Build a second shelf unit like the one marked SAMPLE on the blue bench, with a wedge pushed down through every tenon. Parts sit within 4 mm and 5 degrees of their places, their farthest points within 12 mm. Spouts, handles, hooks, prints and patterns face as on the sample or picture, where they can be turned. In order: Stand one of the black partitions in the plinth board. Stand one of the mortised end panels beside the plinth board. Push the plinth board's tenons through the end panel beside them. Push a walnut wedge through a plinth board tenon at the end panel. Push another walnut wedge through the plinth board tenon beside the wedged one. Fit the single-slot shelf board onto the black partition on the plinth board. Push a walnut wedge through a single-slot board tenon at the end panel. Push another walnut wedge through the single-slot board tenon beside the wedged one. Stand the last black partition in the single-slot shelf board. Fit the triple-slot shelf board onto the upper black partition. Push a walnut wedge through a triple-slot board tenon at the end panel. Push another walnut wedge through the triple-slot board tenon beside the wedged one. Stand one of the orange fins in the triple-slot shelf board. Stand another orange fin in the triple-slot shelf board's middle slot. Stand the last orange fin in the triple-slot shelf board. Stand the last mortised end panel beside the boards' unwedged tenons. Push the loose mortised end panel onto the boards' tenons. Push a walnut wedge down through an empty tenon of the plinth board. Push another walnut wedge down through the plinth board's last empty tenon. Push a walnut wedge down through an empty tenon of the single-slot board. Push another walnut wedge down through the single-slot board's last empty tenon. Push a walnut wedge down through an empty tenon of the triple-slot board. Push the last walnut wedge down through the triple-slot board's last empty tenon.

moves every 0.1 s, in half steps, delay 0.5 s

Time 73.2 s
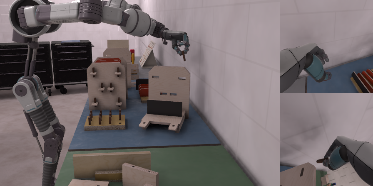C515 R558547644510567427586457473000t521547653i524571654m509555579e439492625 L520534845504588453400501494042t521473653i534411654m509411654e381474896

Re504442536
Re504444540
hold
Re501480516
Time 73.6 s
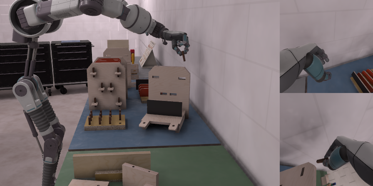C515 R558548644510567427586457473000t521547653i524571654m509555579e440480630 L520535845503588453400500494042t521473653i534411654m509411654e382475896

hold
hold
hold
hold
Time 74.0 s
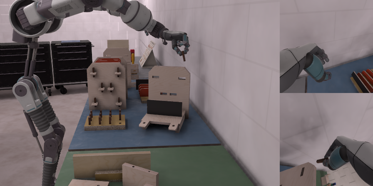C515 R558548644510567427586457473000t521547653i524571654m509555579e441469637 L520534845503588453400500494042t521473653i534411654m509411654e382475896

R499520512t503512496i502488496m500501500e506524496
R499542526t503514495i502486495e512552495
R496574538e518584495
R498586542t502514495i502485495e518602495
